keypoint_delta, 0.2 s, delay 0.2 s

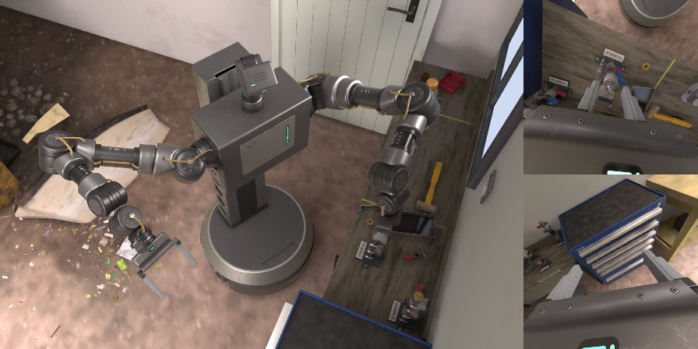R -279 1227 463, 64 52 -56, -69 6 -72, 110. L 330 1364 665, -1 100 0, 29 0 96, 40. Base. Camera 1560, -3 84 54, 100 4 0

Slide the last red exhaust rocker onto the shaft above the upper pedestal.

R500500500 L516487498476500504512501499 B500500500
